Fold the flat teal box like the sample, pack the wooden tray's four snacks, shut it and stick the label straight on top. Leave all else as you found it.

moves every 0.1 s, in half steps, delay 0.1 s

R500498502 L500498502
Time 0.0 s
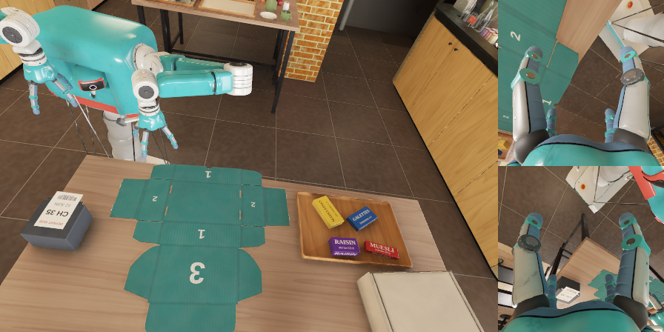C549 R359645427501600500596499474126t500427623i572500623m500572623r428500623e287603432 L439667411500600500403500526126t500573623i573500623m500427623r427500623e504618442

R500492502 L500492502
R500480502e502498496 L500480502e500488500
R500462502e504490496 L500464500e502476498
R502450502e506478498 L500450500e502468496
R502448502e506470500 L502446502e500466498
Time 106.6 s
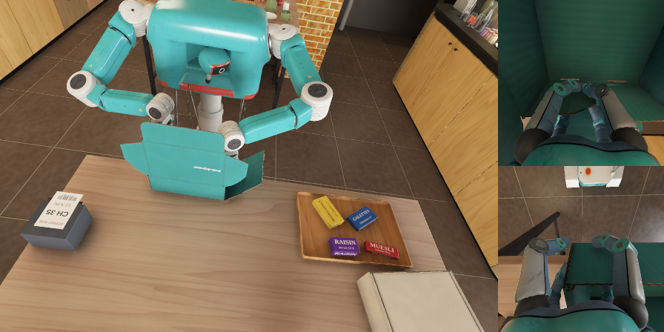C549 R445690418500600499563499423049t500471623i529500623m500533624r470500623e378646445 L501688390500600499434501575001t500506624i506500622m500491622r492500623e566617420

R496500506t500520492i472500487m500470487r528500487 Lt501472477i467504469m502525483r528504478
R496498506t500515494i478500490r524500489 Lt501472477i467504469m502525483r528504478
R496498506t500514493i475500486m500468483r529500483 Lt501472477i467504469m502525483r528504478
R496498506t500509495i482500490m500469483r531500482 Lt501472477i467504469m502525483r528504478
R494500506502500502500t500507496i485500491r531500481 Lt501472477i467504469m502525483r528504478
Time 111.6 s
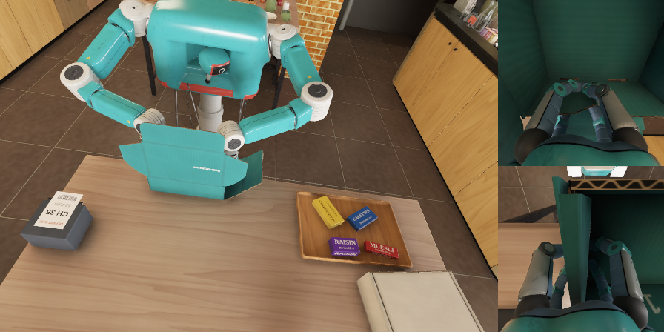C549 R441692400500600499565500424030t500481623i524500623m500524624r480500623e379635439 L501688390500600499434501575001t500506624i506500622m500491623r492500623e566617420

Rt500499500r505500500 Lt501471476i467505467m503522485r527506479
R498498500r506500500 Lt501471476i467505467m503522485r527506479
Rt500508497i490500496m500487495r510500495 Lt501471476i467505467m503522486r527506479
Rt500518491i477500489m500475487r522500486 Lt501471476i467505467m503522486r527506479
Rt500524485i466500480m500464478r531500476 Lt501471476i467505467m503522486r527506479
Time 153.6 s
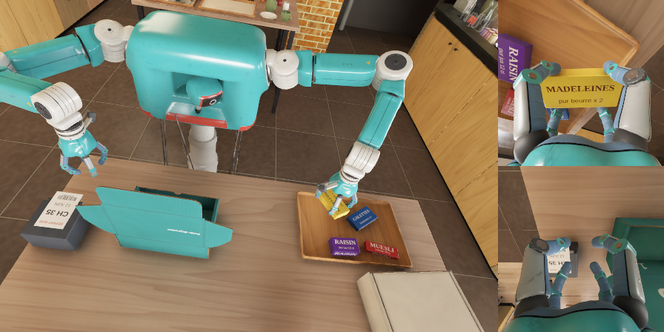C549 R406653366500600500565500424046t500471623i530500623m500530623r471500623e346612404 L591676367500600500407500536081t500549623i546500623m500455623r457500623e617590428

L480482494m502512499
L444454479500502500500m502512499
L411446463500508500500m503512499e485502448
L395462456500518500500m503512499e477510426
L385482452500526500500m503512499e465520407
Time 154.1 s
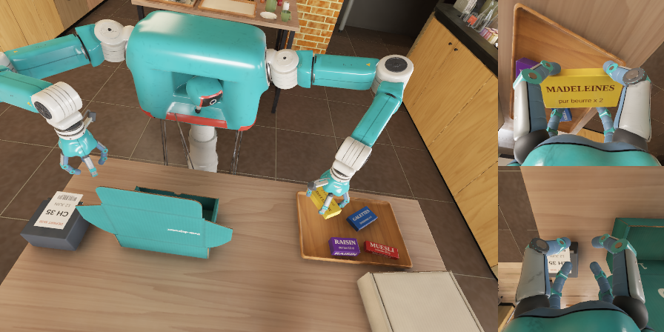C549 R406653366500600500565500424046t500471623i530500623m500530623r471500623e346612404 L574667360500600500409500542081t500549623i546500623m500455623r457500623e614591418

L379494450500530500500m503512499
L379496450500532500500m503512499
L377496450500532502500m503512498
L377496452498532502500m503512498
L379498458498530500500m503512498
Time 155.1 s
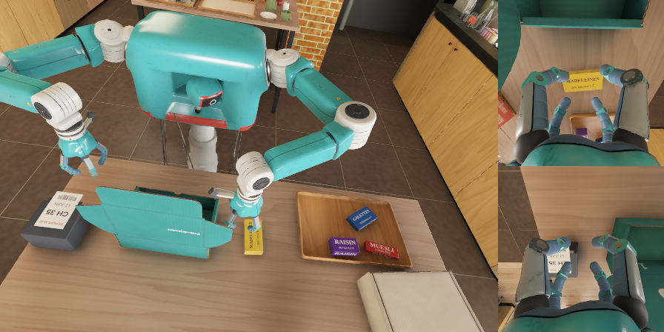C549 R406653366500600500565500424046t500471623i530500623m500530623r471500623e346612404 L512667340500600501436499577057t500540623i529500621m500470622r470500621e578602376

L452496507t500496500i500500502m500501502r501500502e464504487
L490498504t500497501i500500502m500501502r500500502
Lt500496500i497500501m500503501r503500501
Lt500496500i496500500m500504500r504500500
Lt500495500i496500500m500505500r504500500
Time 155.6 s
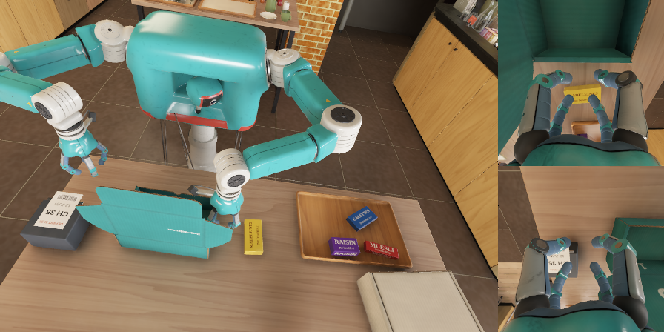C549 R406653366500600500565500424046t500471623i530500623m500530623r471500623e346612404 L502667341500600501436500577045t500533623i525500623m500474623r475500623e568602371

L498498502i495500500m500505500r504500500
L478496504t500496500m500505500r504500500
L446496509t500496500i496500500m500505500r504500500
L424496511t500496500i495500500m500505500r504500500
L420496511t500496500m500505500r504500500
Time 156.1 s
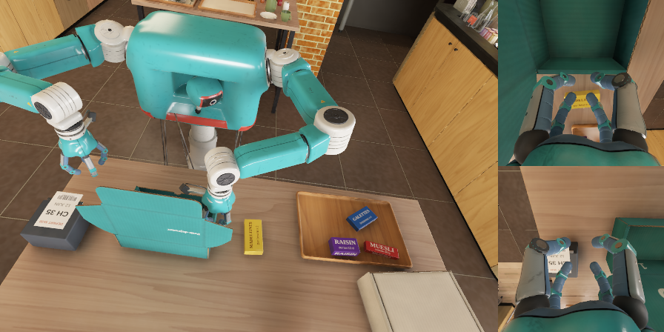C549 R406653366500600500565500424046t500471623i530500623m500530623r471500623e346612404 L492667342500600501436500577031t500526623i519500623m500481623r480500623e559603369

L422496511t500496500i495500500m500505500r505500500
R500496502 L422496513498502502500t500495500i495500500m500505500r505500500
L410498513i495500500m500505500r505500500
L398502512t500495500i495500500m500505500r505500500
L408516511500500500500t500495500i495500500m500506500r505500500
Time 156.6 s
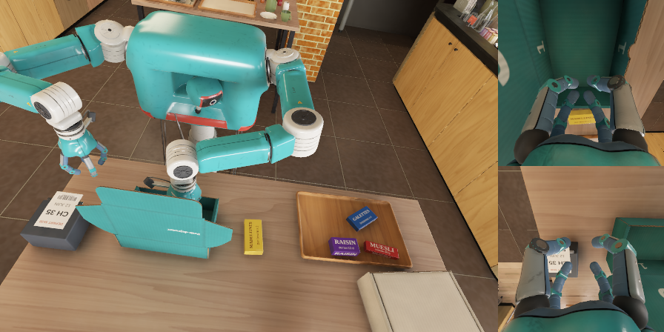C549 R406652366500600500565500424046t500471623i530500623m500530623r471500623e346612404 L469667345500600500437500578019t500520623i513500623m500488623r487500623e538605367

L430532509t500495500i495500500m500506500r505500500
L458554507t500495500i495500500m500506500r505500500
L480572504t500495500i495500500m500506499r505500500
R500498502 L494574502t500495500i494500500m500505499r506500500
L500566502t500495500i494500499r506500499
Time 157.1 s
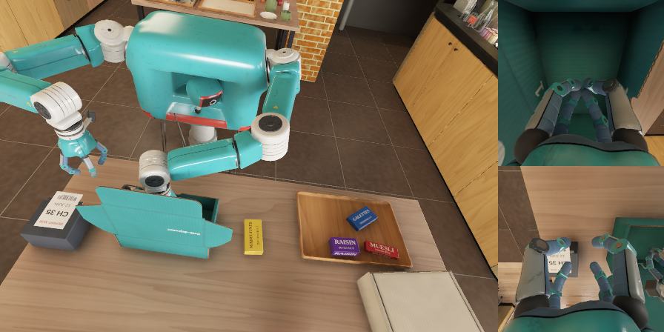C549 R406652366500600500565500424046t500471623i530500623m500530623r471500623e346612404 L458681346500600500437500578007t500513623i508500624m500493624r491500624e526612369

L500548502t500495500
L500528502t500495500
L502520502t500495500
L502518502t500494499
L500512500t500496498i492500497m500508497r507500497
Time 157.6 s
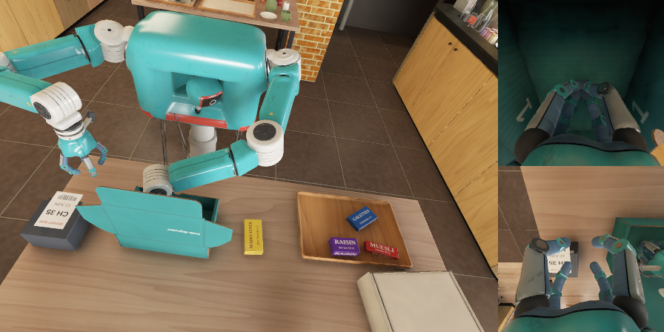C549 R406653366500600500565500424046t500471623i530500623m500530623r471500623e346612404 L458692346500600500437500578002t500508624i507500625m500492625r493500625e524620370

Lt500495497i490500495m500510495r510500495
Lt500495497m500510495
L500500502
hold
L500498502t500503500i499500499m500501499r501500499
L500496502t500525503i524500503m500476503r476500503
Lt500539501i545500500m500455500r455500500
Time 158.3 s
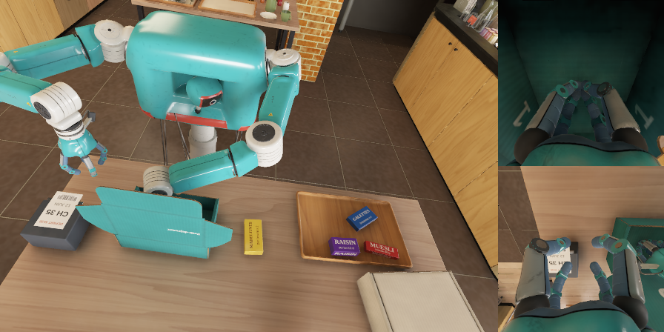C549 R406653366500600500565500424046t500471623i530500623m500530623r471500623e346612404 L458693346500600500437500578009t500513625i509500625m500491625r491500625e524620370

Lt500539500i548500498m500452498r452500498
Lt500525498i542500494m500457494r458500494
L502498500t500516497i522500495m500466491r471500493
L500460502i508500498m500484495r490500497
L500412502m500499500r500500501
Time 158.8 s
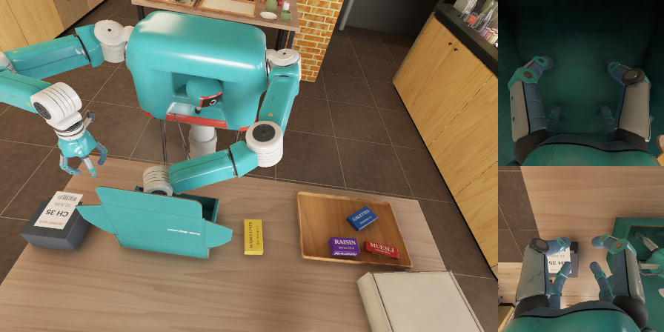C549 R406653365500600500565500424046t500471623i530500623m500530623r471500623e346612404 L458692346500600500437500578102t500553624i558500623m500438621r439500622e524620370

L512392502i498500501m500506503r505500502
L530404500t500499500i497500501m500509503r506500502
L560430497t500499500i497500500
L590456495t500499500i499500500r502500500
L614476494i498500500m500504501r503500500
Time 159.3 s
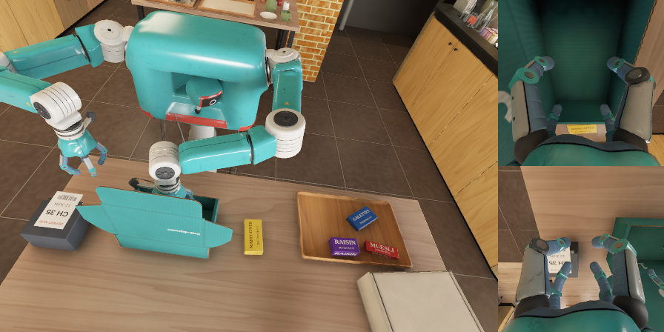C549 R406653366500600500565500424046t500471623i530500623m500530623r471500623e346612404 L467669345500600499437500578099t500556623i556500623m500443623r444500624e534607367

L626488492t500502500i499500500m500501500r500500499
L628492492t500501500m500502500r501500500
L628492492t500496500i492500500m500507500r507500500
L626492492500498498500i496500500m500503500r503500500
L628492492500496498500i495500500m500504500r505500500
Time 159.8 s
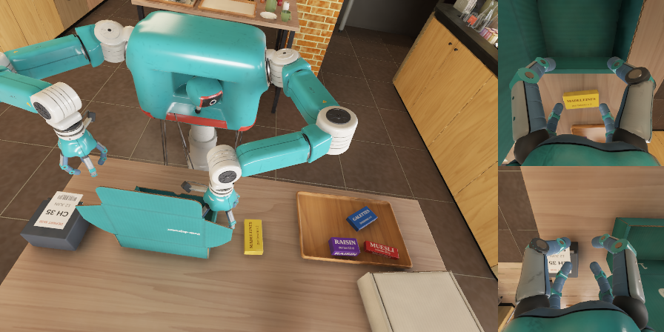C549 R406653366500600500565500424046t500471623i530500623m500530623r471500623e346612404 L504667343500600500437500577091t500553623i551500623m500449623r449500623e571603373

L626492492500484500500t500501500i499500500m500500499r501500500
L624494492500470500500t500501500i498500500m500502500r502500500
L622496492500452500500t500496500i492500500m500508500r508500500e579482555
L620498492500436498500t500497500i501500500m500499500r499500500
L618498494502422498500m500498500r498500500
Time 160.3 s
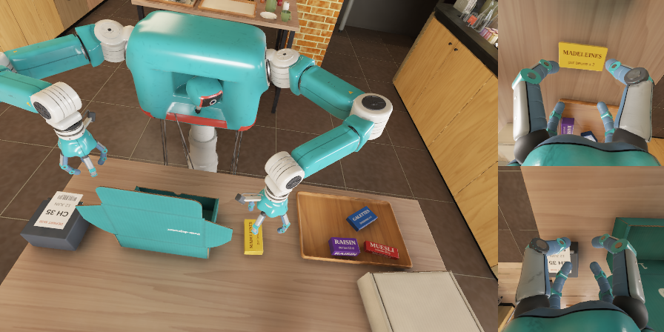C549 R406652366500600500565500424046t500471623i530500623m500530623r471500623e346612404 L535666340499600499418500557085t500551623i547500623m500453623r453500623e590600384

L618500494502412500500
L618498492500408500500
L618498492500408500500
L616500492500408500500
L616500492500410500500
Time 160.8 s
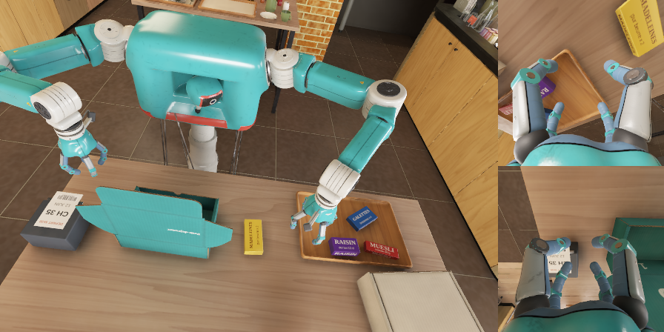C549 R406653366500600500565500424046t500471623i530500623m500530623r471500623e346612404 L570666338500600500405499469088t500551623i551500623m500450623r450500623e606597401

L610506494502424500500
L602514494500442500500
L590522495500466498500
L580530497
L552526497500498500500e500506500
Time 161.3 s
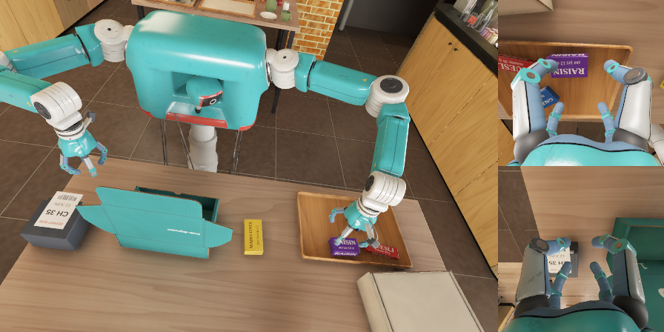C549 R406653366500600500565500424046t500471623i530500623m500530623r471500623e346612404 L595671337500600500429500430088t500551623i551500623m500450623r450500623e609598406

L522518500
L502506500
hold
hold
L498534502t500502500i501500500m500498500r498500500
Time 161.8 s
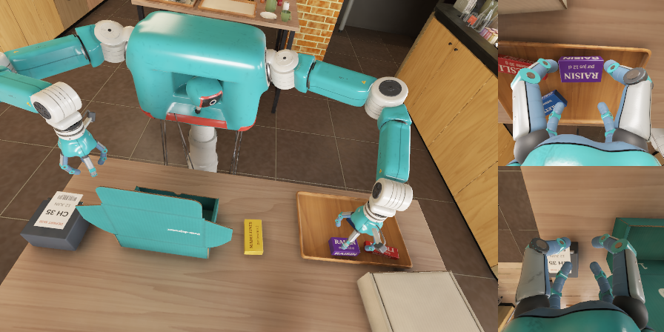C549 R406652366500600500565500424046t500471623i530500623m500530623r471500623e346612404 L599675337500600500429500430088t500551623i551500623m500450623r450500623e609599406

L496568500500498500500
L498576500
L500560500i501500500
L500532502
hold
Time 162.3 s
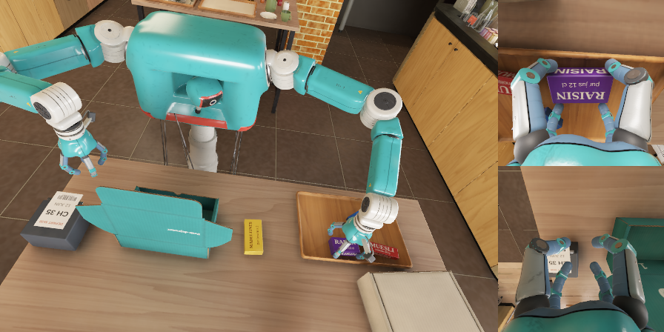C549 R406653366500600500565500424046t500471623i530500623m500530623r471500623e346612404 L599690336500600500429500429091t500552623i551500623m500448623r448500623e608606403

hold
L500500502500498498500t500495500i496500500m500504500r504500500
Lt500487500i489500500m500512500r512500500
Li489500500m500512500
L502500502i489500500m500512500r512500500
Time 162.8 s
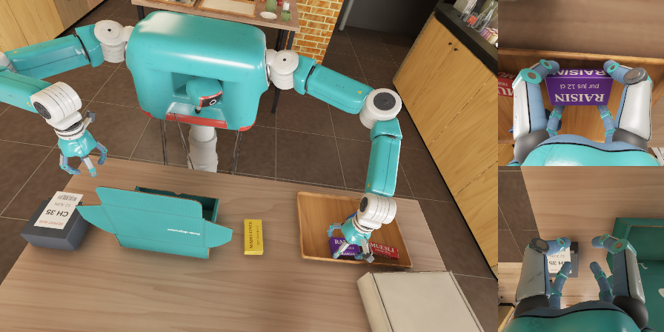C549 R406653366500600500565500424046t500471623i530500623m500530623r471500623e346612404 L598690336500600499430499429080t500547623i546500623m500454623r454500623e608606403

Lt500492500i502500500m500512500r512500500
Lt500499500i498500500m500502500r503500500
Lt500494498i490500498m500508498r508500498
Lt500489498i480500496m500512497r513500497
Lt500487497i480500495m500515496r517500496
Li482500496
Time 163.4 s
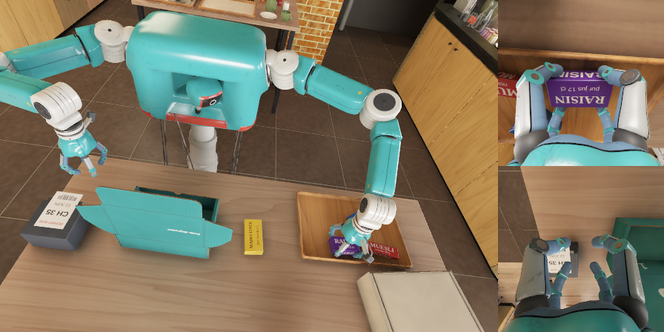C549 R406653366500600500565500424046t500471623i530500623m500530623r471500623e346612404 L599691336500600500430500429065t500540623i541500623m500462623r460500623e608607402

L500496500
Lt500490498
Li484501497r516501496
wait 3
L500492502
L500474502
L498450502
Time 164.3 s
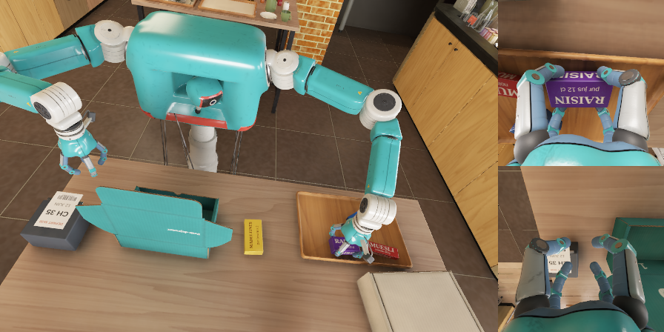C549 R406653366500600500565500424046t500471623i530500623m500530623r471500623e346612404 L599690336500600500430500429064t500539623i540500623m500462623r461500623e607607402

L492426502
L486414502i484501497m501514497r515501497
L490440502i484501497m501514497r515501497
Li484501497m501514497r515501497
Li484501497m501514497r515501497
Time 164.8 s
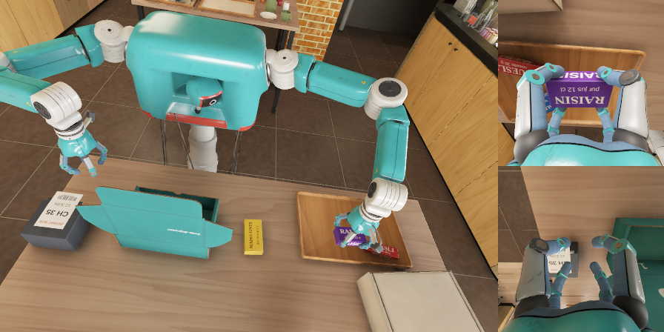C549 R406653366500600500565500424046t500471623i530500623m500530623r471500623e346612404 L597674336500600500430500428064t500539623i540500623m500462623r461500623e609599405

L500498502i484501497m501514497r515501497
L494492504500502502500i484502497m501514497r515502497
L464468505i484502497m501514497r515502497
L428446505500508500500i484502497m501514497r515502497
L404448505500532500500i484502497m501514497r515502497
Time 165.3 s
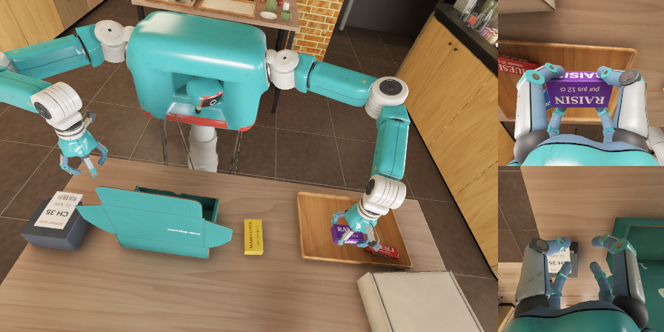C549 R406652366500600500565500424046t500471623i530500623m500530623r471500623e346612404 L592671336500600500429500430064t500539623i540500623m500462623r461500623e609599405

L396468508500556500500i484502497m501514497r515502497
L388486508500576500500i484502497m501514497r515502497e478496468
L384492506498588500500i484502497m501514497r515502497e469498458
L384496506498590500500i484502497m501514497r515502497
L384498508500590500500i484502497m501514497r516502496
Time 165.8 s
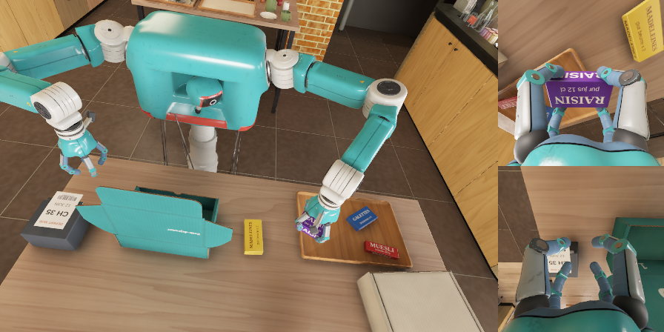C549 R406653366500600500565500424046t500471623i530500623m500530623r471500623e346612404 L562665337500600500401500485064t500539623i540500623m500462623r461500623e604596398

L384496508500592500500i484502497m501514497r516502496
L384496508500590500500i484502497m501514497r515502497
L384496508498582502500i484502497m501514497r515502497
L382496510498570502500i484502497m501514497r515502497
L384496512500550500500i484503497m501514497r515503497e423502449
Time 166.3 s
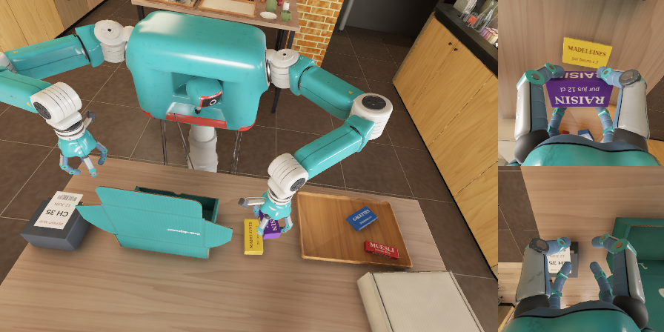C549 R406653366500600500565500424046t500471623i530500623m500530623r471500623e346612404 L530665339500600500421500561064t500539623i540500623m500462623r461500623e590600384

L382496512500534500500i484503497m501514497r515503496
L382496514500518500500i484503497m502514497r515503496
L382496514i484503497m502514497r515503497
L382496514i484503497m502514497r515503497
L380496514500500502500i484503497m502514497r515503497
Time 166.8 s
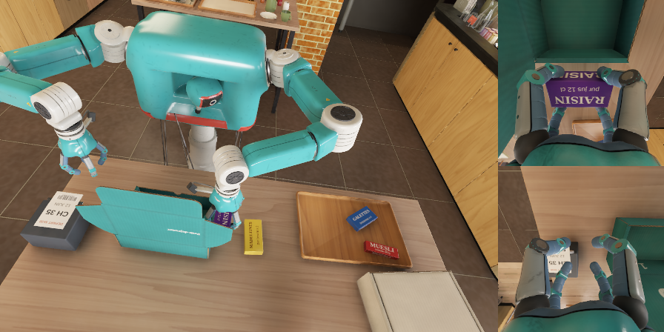C549 R406653366500600500565500424046t500471623i530500623m500530623r471500623e346612404 L495665342500600500437500577064t500539623i540500623m500462623r461500623e562602370

L380496516i484503497m502514497r515503497
L384498516i484503497m502514497r515503497
L392502514t500489498i484503497m502514497r515503497
L402510514i484503497m502514497r515503497
L426530509i484503497m502514497r515503497
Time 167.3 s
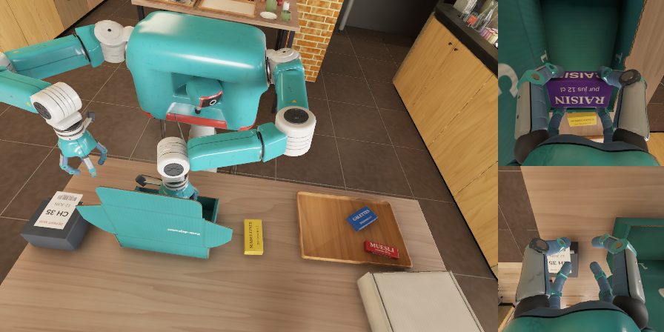C549 R406653366500600500565500424046t500471623i530500623m500530623r471500623e346612404 L464666345500600500437500578064t500539623i540500623m500462623r461500623e534605367

L450550507i483503497m502514497r515503497
L476568504i483503497m502514497r515503497
L494578502i483503496m502514497r515503496
L500564502i484503496m502514497r515503496
L500546502i484503496m502514497r515503496
